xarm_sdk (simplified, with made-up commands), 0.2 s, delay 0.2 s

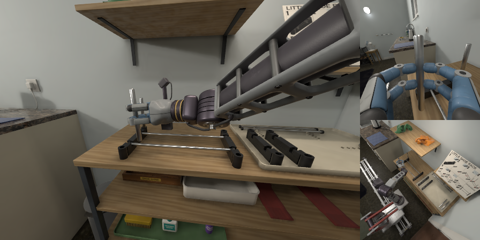R 685 396 174, 26 96 -12, 96 -27 -8, 10, tips 18 -13 129, 18 13 129, -18 13 129, -18 -13 129. Base. Head 7 18. Camera 327 201 271, 94 11 -31, 12 -99 0
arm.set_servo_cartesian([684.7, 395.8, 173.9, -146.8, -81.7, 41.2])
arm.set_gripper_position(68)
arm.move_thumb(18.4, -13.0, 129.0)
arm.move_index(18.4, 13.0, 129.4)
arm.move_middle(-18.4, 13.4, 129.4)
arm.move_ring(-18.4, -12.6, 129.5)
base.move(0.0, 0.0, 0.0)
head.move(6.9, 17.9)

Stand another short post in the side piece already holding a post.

arm.set_servo_cartesian([683.4, 458.7, 162.1, -126.7, -88.4, 26.1])
arm.set_gripper_position(0)
arm.move_thumb(18.4, -9.5, 126.7)
arm.move_index(18.4, 4.9, 124.7)
arm.move_middle(-18.4, 4.8, 124.5)
arm.move_ring(-18.4, -3.1, 124.3)
base.move(0.0, 0.1, 0.0)
head.move(6.8, 18.0)
